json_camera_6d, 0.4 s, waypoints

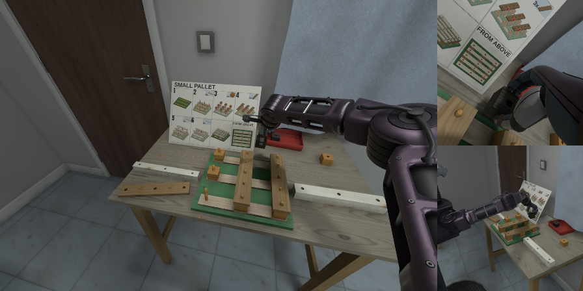R 168 -24 645, -1 79 62, 25 -59 76, 35, tips 13 15 104, 20 62 105, 5 62 105, -9 35 47, -18 35 42. Base. Camera 489, 0 -79 -62
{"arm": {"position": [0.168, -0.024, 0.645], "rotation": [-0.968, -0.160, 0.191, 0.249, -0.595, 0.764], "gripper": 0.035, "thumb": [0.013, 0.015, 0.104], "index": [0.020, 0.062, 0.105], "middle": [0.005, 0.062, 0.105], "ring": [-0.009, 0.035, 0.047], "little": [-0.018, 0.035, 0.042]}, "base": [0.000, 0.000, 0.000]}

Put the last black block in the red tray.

{"arm": {"position": [0.168, -0.025, 0.646], "rotation": [-0.969, -0.160, 0.191, 0.249, -0.595, 0.764], "gripper": 0.020, "thumb": [0.014, 0.036, 0.099], "index": [0.019, 0.050, 0.103], "middle": [0.005, 0.051, 0.102], "ring": [-0.009, 0.036, 0.047], "little": [-0.018, 0.035, 0.042]}, "base": [0.056, -0.079, -0.001]}
